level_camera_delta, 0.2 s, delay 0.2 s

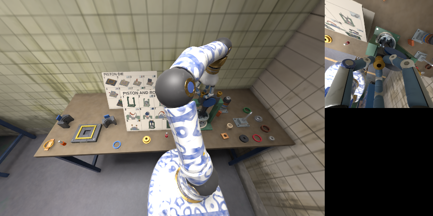R 235 434 459, 1 100 1, 99 -1 -13, 22, tips 0 -19 145, 17 10 146, -15 9 145. Base. Camera 753, 0 78 63, 100 0 0

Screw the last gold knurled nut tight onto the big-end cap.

R500499500502600501485t500512494i481490489m515491491 B500500500
